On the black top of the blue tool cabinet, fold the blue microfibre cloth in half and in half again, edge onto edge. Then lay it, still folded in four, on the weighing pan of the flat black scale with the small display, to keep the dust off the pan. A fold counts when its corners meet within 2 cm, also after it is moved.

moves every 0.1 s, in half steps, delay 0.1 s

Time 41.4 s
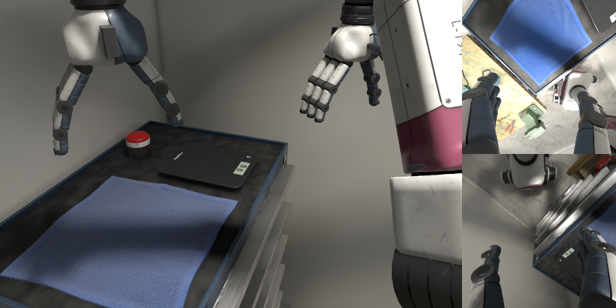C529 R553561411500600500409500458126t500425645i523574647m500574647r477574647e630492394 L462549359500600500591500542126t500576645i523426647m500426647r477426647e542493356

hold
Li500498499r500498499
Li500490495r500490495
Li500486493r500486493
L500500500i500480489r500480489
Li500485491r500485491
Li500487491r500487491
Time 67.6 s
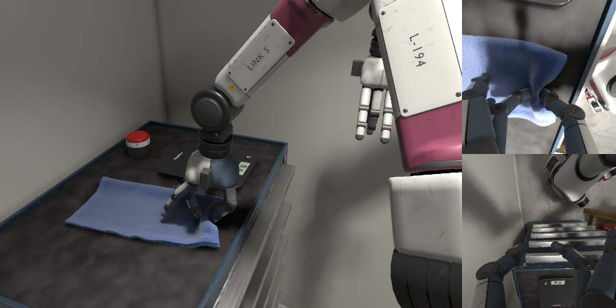C529 R576579431500600500469500405040t500470645i523602629m500528646r477602629e655522433 L488606389491600503596510474006t500507645i523419644m500483646r477420644e547495360

L496410500
L486414503e528484480
L477418507
L463426511
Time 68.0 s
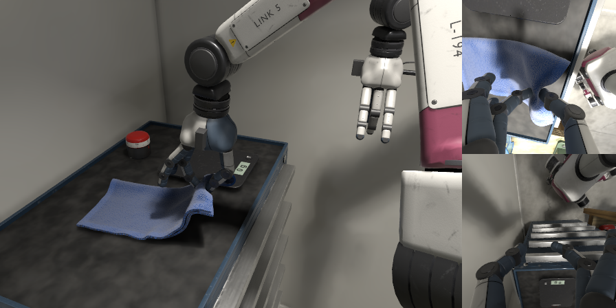C529 R576579431500600500469500405040t500470645i523602629m500528646r477602629e655521433 L487590389491600503596510474006t500507645i523422645m500483646r477423645e552491356

L447440513
L431474517
L427504521
L451512513
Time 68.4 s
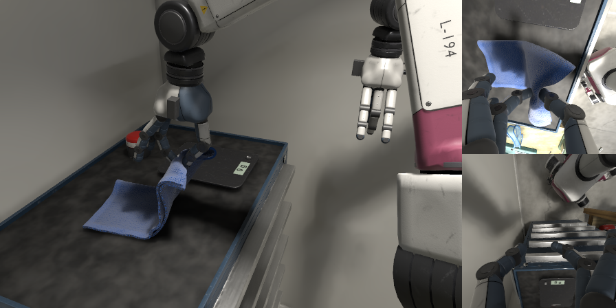C529 R576579431500600500469500405040t500470645i523602629m500528646r477602629e655521433 L475580392491600503596509474006t500507645i523422645m500483646r477423645e547491355

L483506505
L500500500
hold
hold
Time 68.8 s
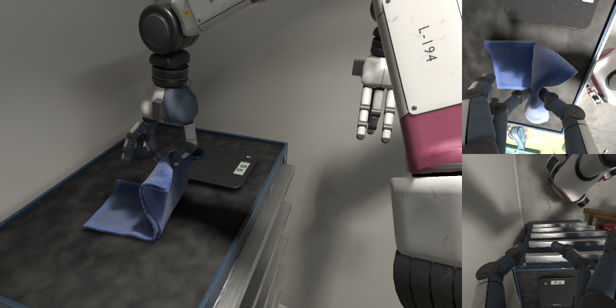C529 R576579431500600500469500405040t500470645i523602629m500528646r477602629e655521433 L471581394491600503596510474006t500507645i523422645m500484646r477423645e541493357

hold
hold
hold
hold
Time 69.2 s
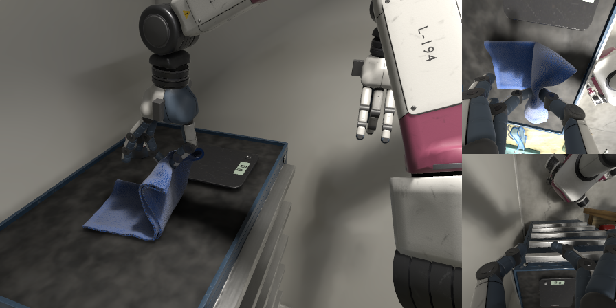C529 R576579431500600500469500405040t500470645i523602629m500528646r477602629e655521433 L471581394491600503596510474006t500507645i523422645m500484646r477423645e541493357

L501502502
hold
hold
hold
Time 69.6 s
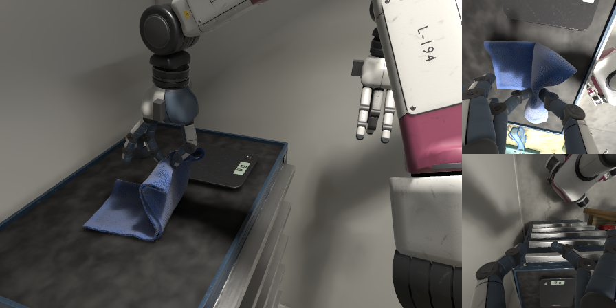C529 R576579431500600500469500405040t500470645i523602629m500528646r477602629e655521433 L471582394491600503596510474006t500507645i523422645m500484646r477423645e541493357

hold
L470520512500486500500
L439540525500474500500
L425554528500476500500
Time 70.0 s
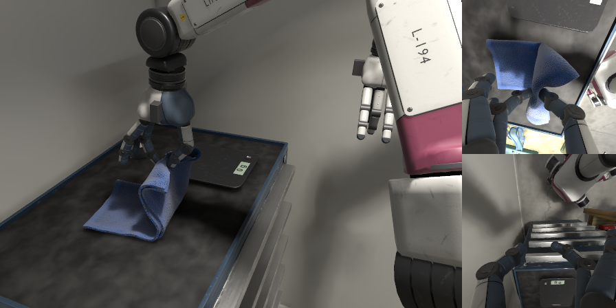C529 R576579431500600500469500405040t500470645i523602629m500528646r477602629e655521433 L467584395491600502597510480006t500507645i523422645m500484646r477423645e539495358

L432558523500484500500
L444558516
L453560511
L461560509
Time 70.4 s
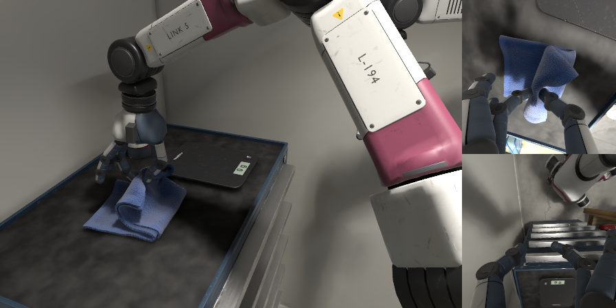C529 R576579431500600500469500405040t500470645i523602629m500528646r477602629e655521433 L453598400491600501599509489006t500507645i523422645m500484646r477423645e523508367

L472556505
L486534502
L496512502
hold
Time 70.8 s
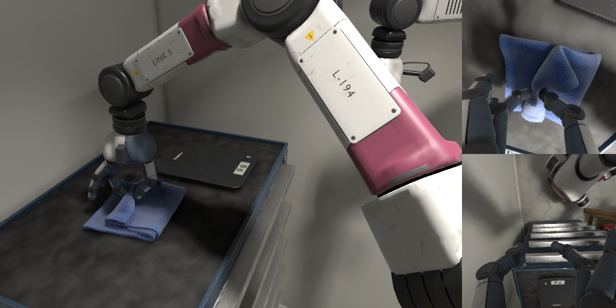C529 R576579431500600500469500405040t500470645i523602629m500528646r477602629e655521433 L449606401491600501599509489006t500507645i523422645m500484646r477423645e518512368

hold
hold
hold
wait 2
L520470496
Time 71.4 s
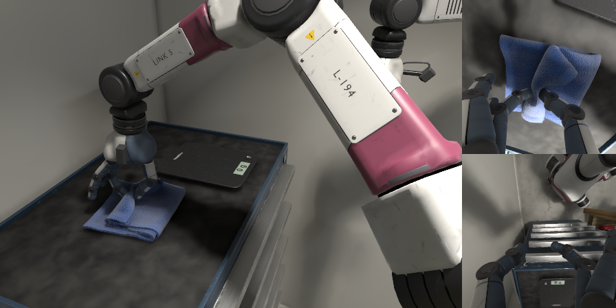C529 R576579431500600500469500405040t500470645i523602629m500528646r477602629e655521433 L449606401491600501599509489006t500507645i523422645m500484646r477423645e518512368

L542438492e552458490
L551422488
L545432488
L506472498
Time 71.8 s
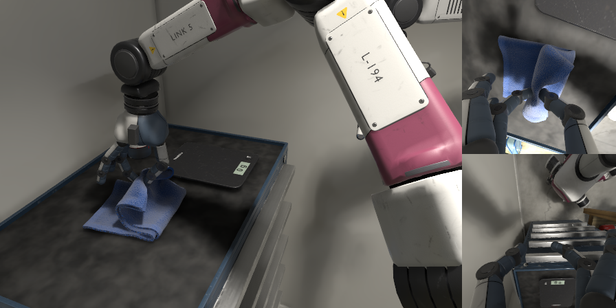C529 R576579431500600500469500405040t500470645i523602629m500528646r477602629e655521433 L457593399490599502599510489006t500507645i523422645m500484646r477423645e526505366

L466514507
L451544511
L454556510
L466556507
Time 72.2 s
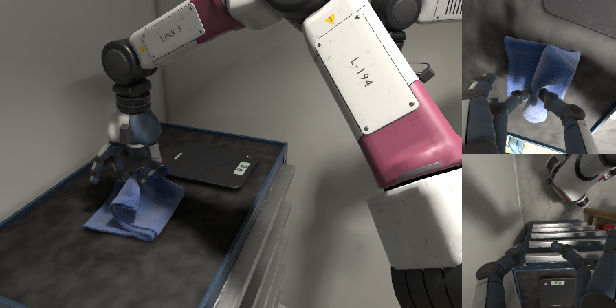C529 R576579431500600500469500405040t500470645i523602629m500528646r477602629e655521433 L450598401491600501599509489006t500507645i523422645m500484646r477423645e521509367

L474552506
L484534504
hold
hold
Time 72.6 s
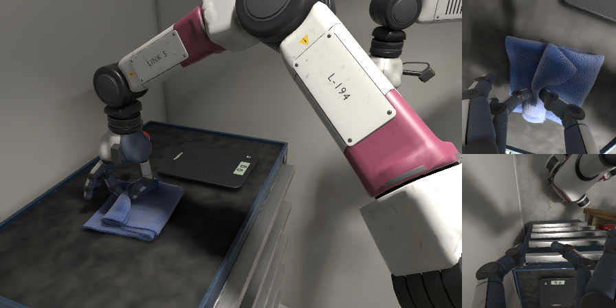C529 R576579431500600500469500405040t500470645i523602629m500528646r477602629e655521433 L446606402491600501599509489006t500507645i523422645m500484646r477423645e516514369

hold
hold
Lt500491496i500499500r500499500
Lt500498498i500491496m500509497r500492496
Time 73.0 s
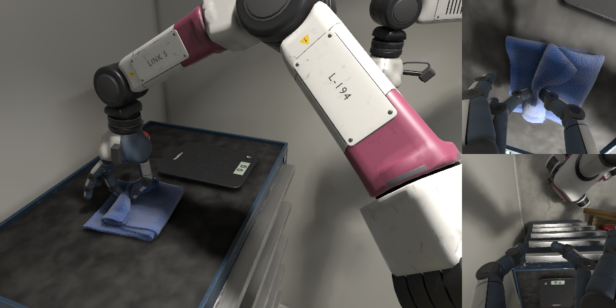C529 R576579431500600500469500405040t500470645i523602629m500528646r477602629e655521433 L446606402491600501599509489006t500507645i523422645m500484646r477422645e516514369

Lt500508499i500486492m500502499r500482490
Lt500513500i500480487m500498500r500482489
Lt500512499i500482487m500497500r500487491
Lt500511500m500496501r500490492
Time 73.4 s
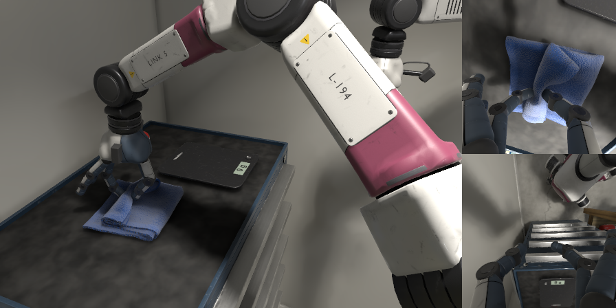C529 R576579431500600500469500405040t500470645i523602629m500528646r477602629e655521433 L446606401491600501599509489014t500515645i523406636m500483646r477406636e516514369

Lt500505500m500498500
Lt500501500
L493500503r500497498
L471496514
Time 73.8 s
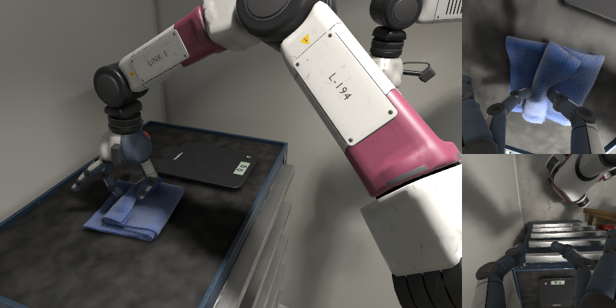C529 R576579431500600500469500405040t500470645i523602629m500528646r477602629e655521433 L446605402491600501599509489023t500522645i523398629m500481646r477399630e516514369

L450494527t500497499i500501501m500505499r500501501
L450494542t500499500i500499500m500501500r500501501
L460492551t500506500m500493500
L471484555t500509501m500489501r500499499
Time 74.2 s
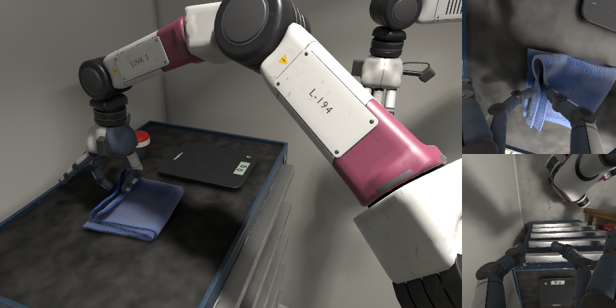C529 R576579431500600500469500405040t500470645i523602629m500528646r477602629e655521433 L437604408491600501599509489020t500520644i523397629m500483646r477398630e510521369

L479474550501496502500t500506500m500494500
L491468532501486502500t500511500m500490500
L503466514501476502500t500508500
L513474506501468502500
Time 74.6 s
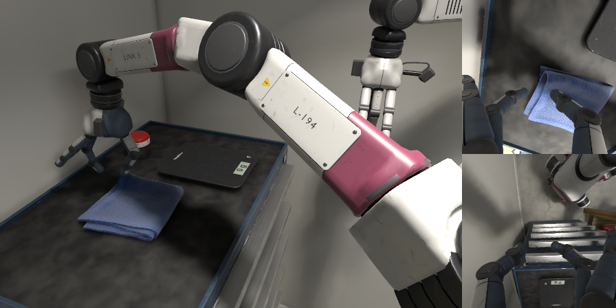C529 R576579431500600500469500405040t500470645i523602629m500528646r477602629e655521433 L434599416490600500599510496040t500530645i523399630m500472647r477397629e504530371

L518484501501464502500
L519492499501462502500
L518494497501462502500
L518496497500464500500
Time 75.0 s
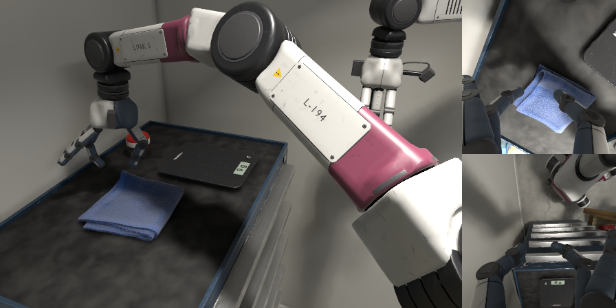C529 R576579431500600500469500405040t500470645i523602629m500528646r477602629e655521433 L437595417489599498597511522049t500534645i523399630m500467647r477397629e508528372

L519496499500464500500
L518498497498464501500
L518498497498464501500e523504514
L521500498498462501500
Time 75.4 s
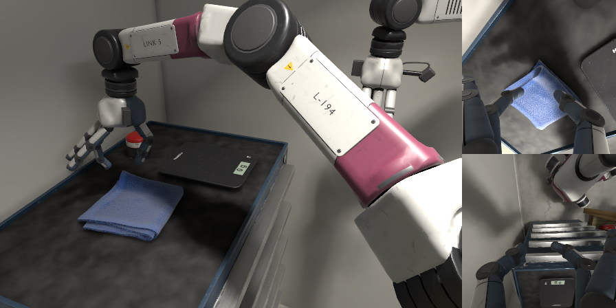C529 R576579431500600500469500405040t500470645i523602629m500528646r477602629e655521433 L441595416489599494587512547049t500534645i523399630m500467647r477397629e512526374

L519502499499462503500
L519504499499464503500
L518506497498464501500
L518506497498464501500
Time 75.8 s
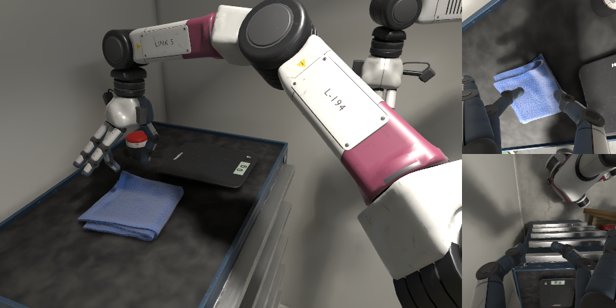C529 R576579431500600500469500405040t500470645i523602629m500528646r477602629e655521433 L446595415490599491571513569049t500534645i523399630m500467647r477397629e517527377

L518508497498464501500
L518508497500462500500
L519508499500462500500
L519508499498464501500
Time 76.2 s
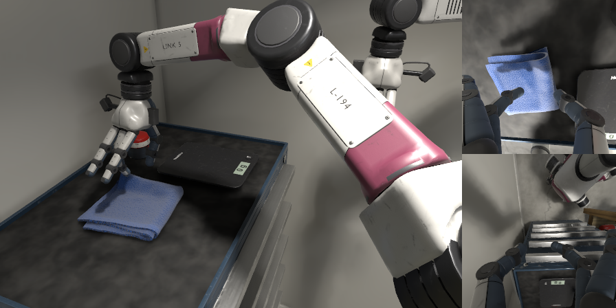C529 R576579431500600500469500405040t500470645i523602629m500528646r477602629e655521433 L450597415493599488547514587049t500534645i523399630m500467647r477397629e520528379

L518510497498464501500
L518510497497464499500
L516508498497468499500
L508504499498482501500
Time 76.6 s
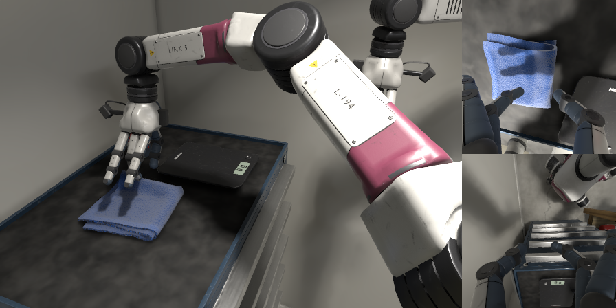C529 R576579431500600500469500405040t500470645i523602629m500528646r477602629e655521433 L453599414496599485526515595049t500534645i523399630m500467647r477397629e522529380

L502500499500494500500
hold
hold
L495502455516504496500t500498500m500502500
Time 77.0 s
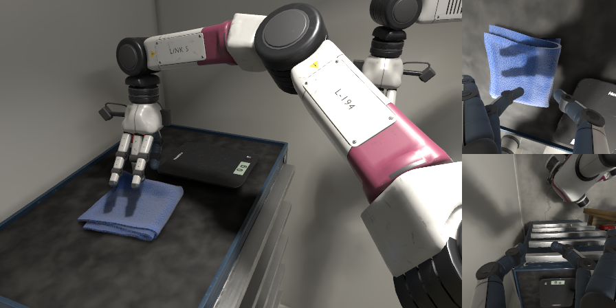C529 R576579431500600500469500405040t500470645i523602629m500528646r477602629e655521433 L454599414497599485520516597049t500534645i523399630m500467647r477397629e522530381

L488506408529510492500i500499499m500504500r500501501
L489504382536512492500t500494499i500501501m500509499r500504503e496408443
L490508385536512492500t500498500i500499499m500502500r500501500e477420432
L491522409527508491500i500498498r500499499
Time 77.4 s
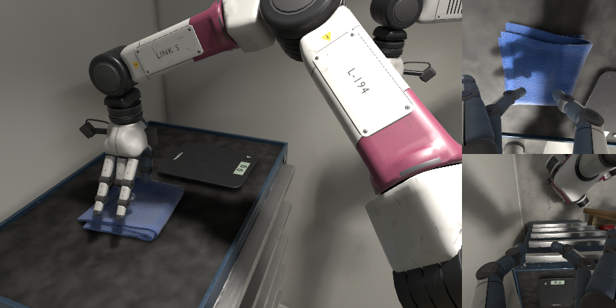C529 R576579431500600500469500405040t500470645i523602629m500528646r477602629e655521433 L452600396501600505527494596041t500531645i523400631m500472646r477399631e523516374

L494534433519506492500
L496540463509504496500t500501500m500498500
L499540487i500497497
L500528500
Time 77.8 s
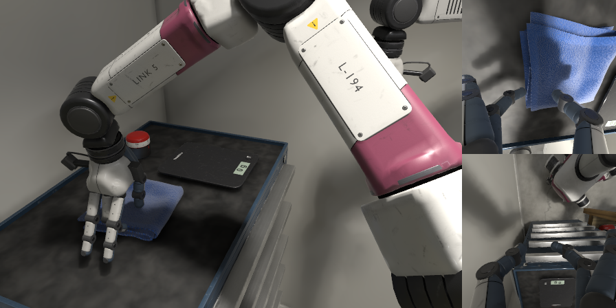C529 R576579431500600500469500405040t500470645i523602629m500528646r477602629e655521433 L451608384506598518530481593043t500531645i523400631m500470646r477397629e514509363

hold
hold
hold
hold
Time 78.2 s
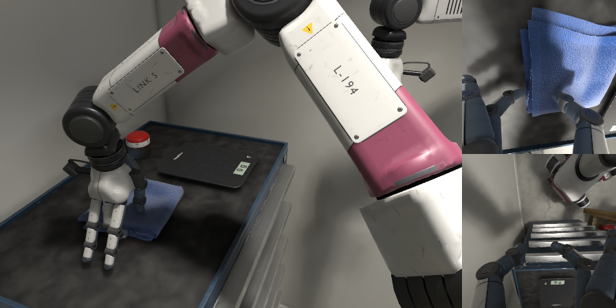C529 R576579431500600500469500405040t500470645i523602629m500528646r477602629e655521433 L451609384506598517530482594044t500532645i523400631m500470646r477397629e514510363

hold
L502498504t500497500i500498498m500503500
L502498506i500499499m500505499r500501501
L502498506i500498498m500503500r500500501
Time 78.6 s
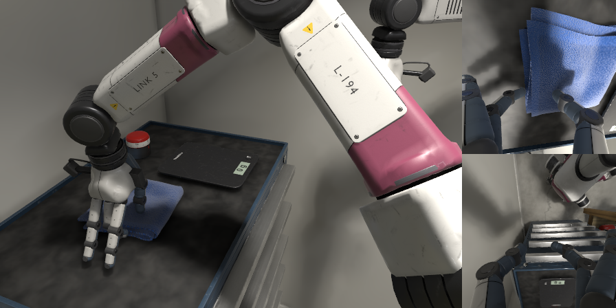C529 R576579431500600500469500405040t500470645i523602629m500528646r477602629e655521433 L451609385506598517530482594042t500531645i523400631m500471646r477397629e514510364

L502500506m500502500
L502500506t500495499i500499499m500506499r500503503
L503500507t500495500i500497497m500504500r500501500
L503500507m500504500r500499499
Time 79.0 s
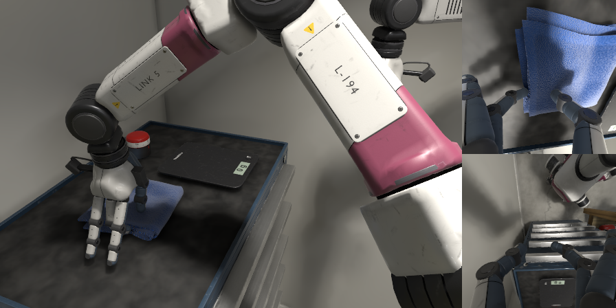C529 R576579431500600500469500405040t500470645i523602629m500528646r477602629e655521433 L452609386506598517530482594032t500527644i523401633m500476646r477399631e515510364

L502500506t500496501m500503501
L502500506t500496500m500504500
L500500506t500495500m500504500
L500502506t500495500m500505500
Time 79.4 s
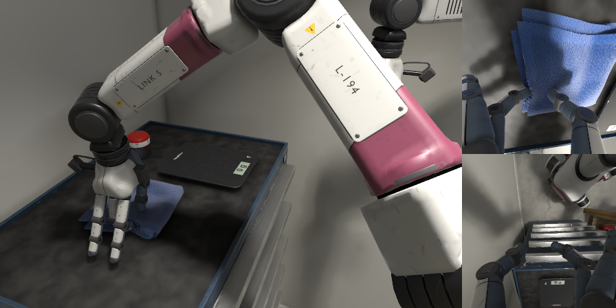C529 R576579431500600500469500405040t500470645i523602629m500528646r477602629e655521433 L452609388506598517530482594025t500522645i523401632m500480646r477399631e515510365

L502502506t500495500
L502500506t500495500m500504500
L502500506t500495500m500505500
Lt500495500
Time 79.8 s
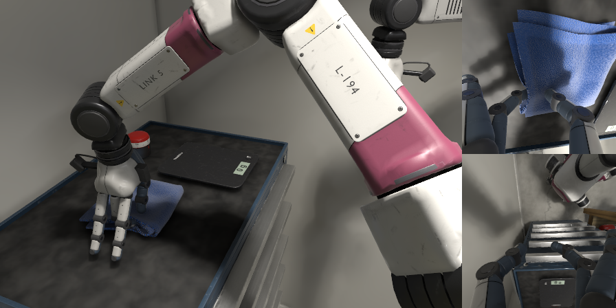C529 R576579431500600500469500405040t500470645i523602629m500528646r477602629e655521433 L452609389506598517530482594015t500517645i523401632m500484647r477399631e516511365

Lt500495500m500505500
Lt500495500m500505500
Lt500495500m500505500
Lt500495500m500506500
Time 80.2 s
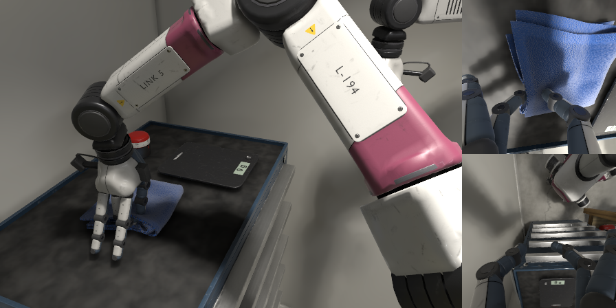C529 R576579431500600500469500405040t500470645i523602629m500528646r477602629e655521433 L453609389506598517530482594008t500513645i523401632m500488647r477399631e516511365

Lt500495500m500506500
Lt500494500m500506500
Lt500494499m500507499
Lt500493499m500509498
L500498500t500495498m500508497
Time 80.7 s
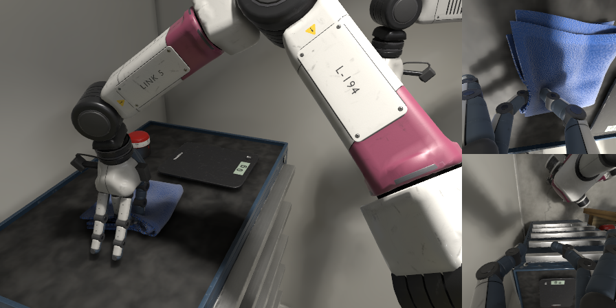C529 R576579431500600500469500405040t500470645i523602629m500528646r477602629e655521433 L452609389506598517530482594002t500510646i523401632m500490649r477399631e516511365

L502490499t500491496i500498498m500513494r500501500
L504482500t500488494i500502501m500518491r500504503
L504476500t500487494i500505504m500519491r500507505
L504478498i500505504r500506504
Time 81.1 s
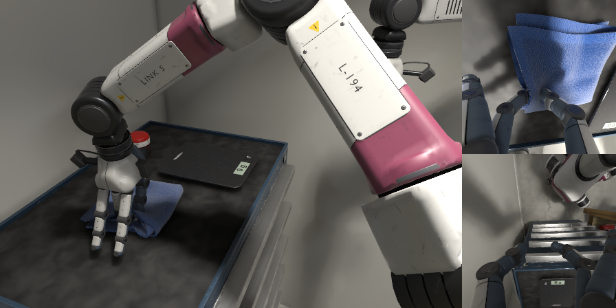C529 R576579431500600500469500405040t500470645i523602629m500528646r477602629e655521433 L453606389506598517530482594001t500509646i523406636m500491648r477406636e517509365

L502488499i500504503r500503502
L502496499i500503502r500501501
hold
hold
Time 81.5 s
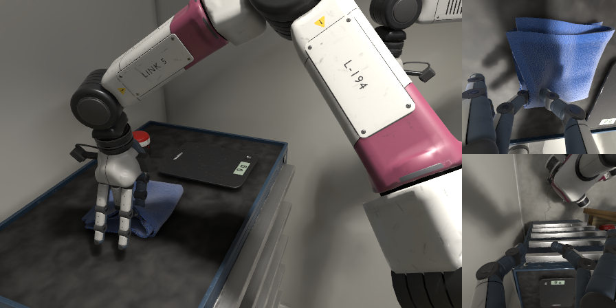C529 R576579431500600500469500405040t500470645i523602629m500528646r477602629e655521433 L453604389506598517530482594001t500509646i523410639m500491648r477412641e518508364

Li500502501r500499499
Li500502501
Li500503502
Li500504502r500503501
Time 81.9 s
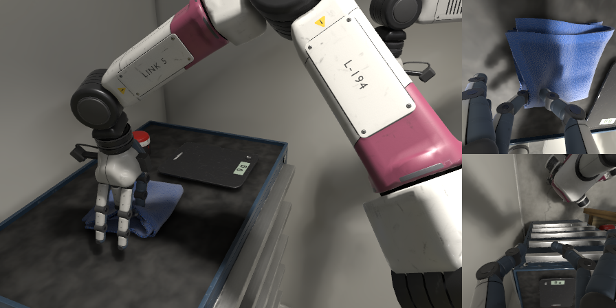C529 R576579431500600500469500405040t500470645i523602629m500528646r477602629e655521433 L454604389506598517530482594001t500509646i523413641m500491648r477411640e518508364

L501500497r500504502
L507502495i500502501r500505503
L511506491i500503501r500506503
L515508490
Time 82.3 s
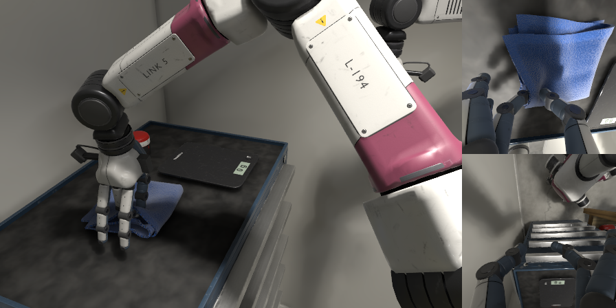C529 R576579431500600500469500405040t500470645i523602629m500528646r477602629e655521433 L455605388506598517530482594001t500509646i523416643m500491648r477416643e519507364

L513510488i500503501r500503501
L511512489i500504502r500503501
L509510490r500503501
L504506494
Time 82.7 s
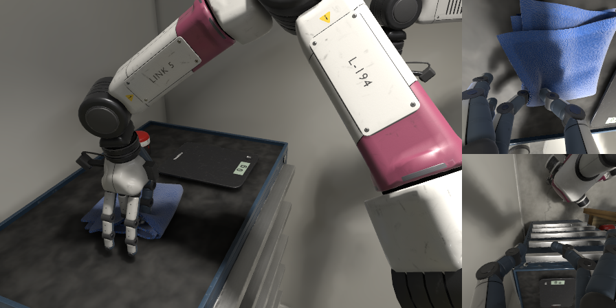C529 R576579431500600500469500405040t500470645i523602629m500528646r477602629e655521433 L457607386506598517530482594001t500509646i523420644m500491648r477421644e519506364

hold
Li500501500
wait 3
L502500504502500499500t500489495i500498499m500517492r500499500
L504502509504500498500t500493496i500490495m500512494r500490495
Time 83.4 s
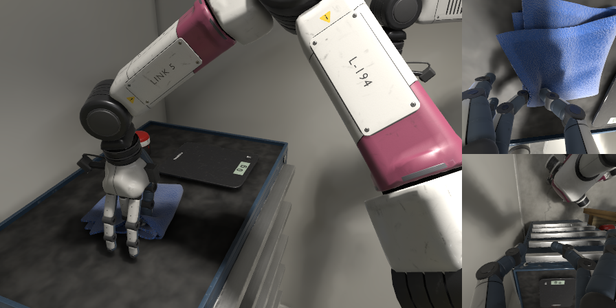C529 R576579431500600500469500405040t500470645i523602629m500528646r477602629e655521433 L457607385506598517530482594001t500509646i523423645m500491648r477422645e519506363

L504502509506500498500t500505498i500483491m500498497r500483491
L503500507t500501499i500484491m500500499r500486492
L502500506506500500500t500510499i500487491m500491499r500487491
L503500507506500500500t500507500i500491493m500494500r500492493
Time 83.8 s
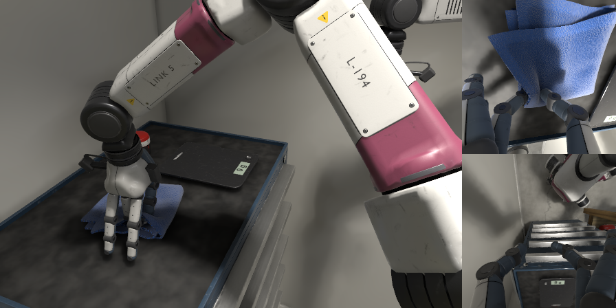C529 R576579431500600500469500405040t500470645i523602629m500528646r477602629e655521433 L458607387507598521530478593005t500512645i523405636m500489647r477406636e519506362

L502502506506500498500t500512500i500492493m500488500r500491493
L500502506506500498500t500509500
L500504504t500507500
L500504500i500497497
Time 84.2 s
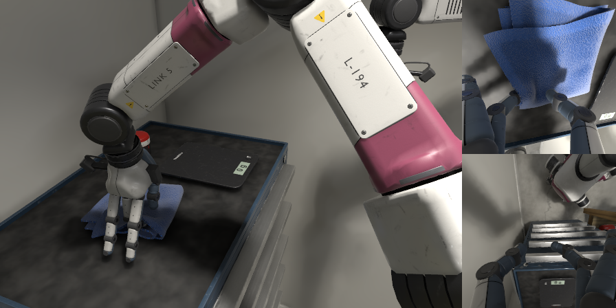C529 R576579431500600500469500405040t500470645i523602629m500528646r477602629e655521433 L458608389508597525530474592025t500522645i523400631m500479647r477398629e517505361

L504502494
L507500491
L509500490
L509500490
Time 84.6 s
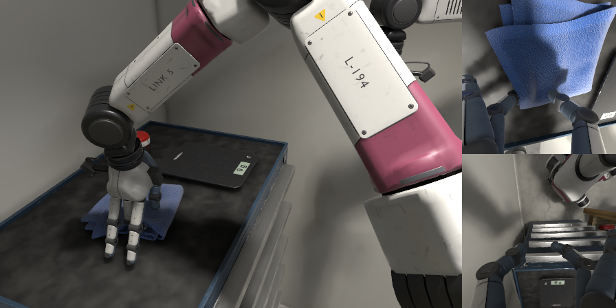C529 R576579431500600500469500405040t500470645i523602629m500528646r477602629e655521433 L459608387508597525530474592029t500524645i523400631m500477647r477397629e517505360

L506500493e506500504
hold
hold
hold
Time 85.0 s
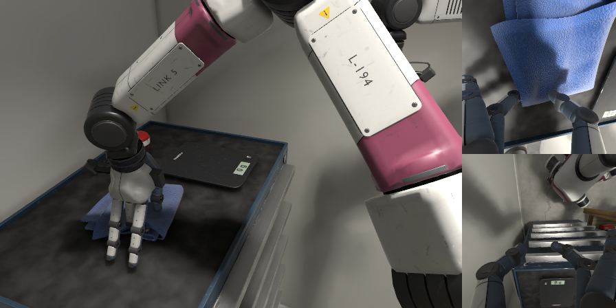C529 R576579431500600500469500405040t500470645i523602629m500528646r477602629e655521433 L460608386508597525530474592029t500525645i523400631m500477647r477397629e518504361

L502502499
L506504498
L511504495
L515500494
L511498495
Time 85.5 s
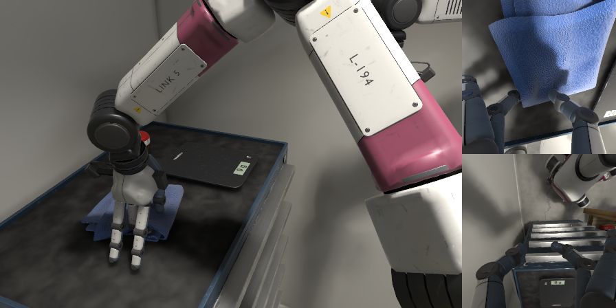C529 R576579431500600500469500405040t500470645i523602629m500528646r477602629e655521433 L462609385508597525530474592029t500525645i523400631m500477647r477397629e519503360

hold
hold
Lm500499500
hold
L499498503496498502500t500502500m500497500
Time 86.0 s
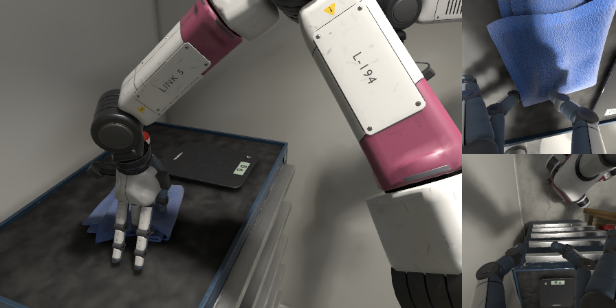C529 R576579431500600500469500405040t500470645i523602629m500528646r477602629e655521433 L463609385508597525530474592029t500525645i523400631m500477647r477397629e520503360

L496492506493496503500
L492490512486492503500t500503500m500497500
L484492515483486505500
L478500515483482505500
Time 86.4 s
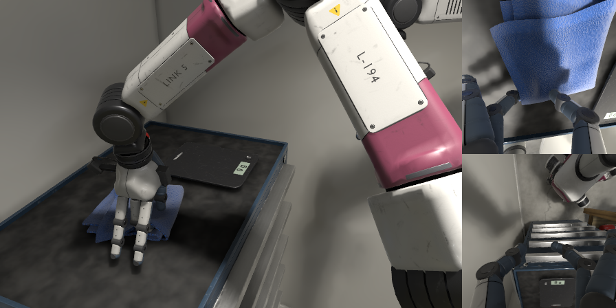C529 R576579431500600500469500405040t500470645i523602629m500528646r477602629e655521433 L462607386506598520527479594033t500526645i523400631m500475647r477397629e523505364

L475504512484484504500
L480508510488488503500
L489510505492494501500
L497508503494498500500t500498499i500498498m500503499
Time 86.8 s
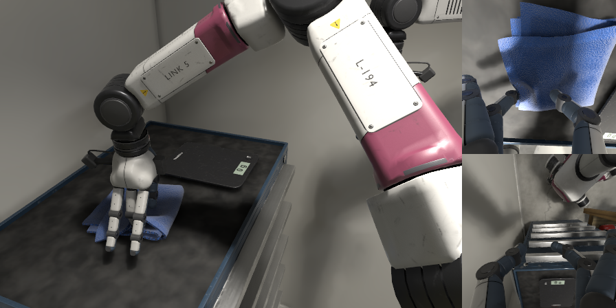C529 R576579431500600500469500405040t500470645i523602629m500528646r477602629e655521433 L457608389501600508516492598036t500528645i523400631m500474647r477397629e525512371

L500504504t500494499i500500499m500508498r500503502
L500502506t500495500i500498498m500505500r500501500
L500500506r500499499
L502500506t500496501m500503501
